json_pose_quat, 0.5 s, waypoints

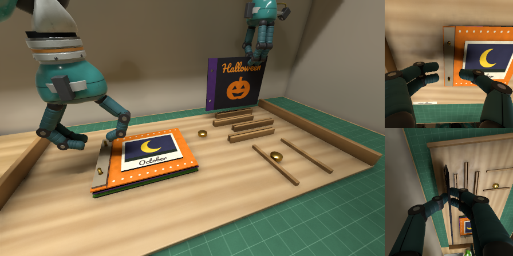R 612 -356 186, -3 3 -100, -100 3 3, 0, tips 0 -7 144, 12 7 146, -12 8 146. L 486 65 70, 2 -2 -100, -3 -100 2, 34, tips 0 26 130, 12 -25 131, -12 -25 131. Base. Head -19 30. Camera 194 -29 246, 82 -28 -50, -32 -95 0
{"right": {"position": [0.612, -0.356, 0.186], "rotation": [0.000, 0.694, -0.719, -0.023], "gripper": 0.000, "thumb": [0.000, -0.007, 0.144], "index": [0.012, 0.007, 0.146], "middle": [-0.012, 0.008, 0.146]}, "left": {"position": [0.486, 0.065, 0.070], "rotation": [0.011, 1.000, -0.013, 0.010], "gripper": 0.034, "thumb": [0.000, 0.026, 0.130], "index": [0.012, -0.025, 0.131], "middle": [-0.012, -0.025, 0.131]}, "base": [0.000, 0.000, 0.000], "head": [-0.324, 0.525]}

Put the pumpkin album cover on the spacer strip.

{"right": {"position": [0.553, -0.264, 0.219], "rotation": [0.009, 0.567, -0.809, -0.152], "thumb": [0.000, 0.016, 0.130], "index": [0.012, -0.012, 0.136], "middle": [-0.012, -0.012, 0.136]}, "left": {"position": [0.473, 0.051, 0.134], "rotation": [0.076, 0.919, -0.368, 0.118], "thumb": [0.000, 0.027, 0.130]}}
